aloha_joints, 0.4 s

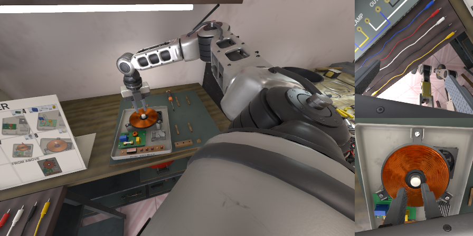R joints 102 50 -115 88 99 -75 -117, 492 -296 922, 0 1 -100, -48 -88 -1, 25. L joints -29 129 35 107 122 -80 35, 403 295 1082, 0 0 -100, 0 -100 0, 110. Torso joints 414. Base. Head -52 45. Camera 90 -64 1290, 44 -56 -71, -79 -62 0
[-0.512, 2.252, 0.603, 1.866, 2.129, -1.391, 0.615, 1.00, 1.780, 0.877, -2.004, 1.531, 1.723, -1.304, -2.034, 0.23, 0.414, 0.000, 0.000, 0.000, -0.908, 0.784]

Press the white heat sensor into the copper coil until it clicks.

[-0.511, 2.253, 0.604, 1.866, 2.130, -1.393, 0.614, 1.00, 1.874, 0.739, -1.946, 1.461, 1.815, -1.436, -1.977, 0.54, 0.413, 0.000, 0.000, 0.000, -0.907, 0.785]
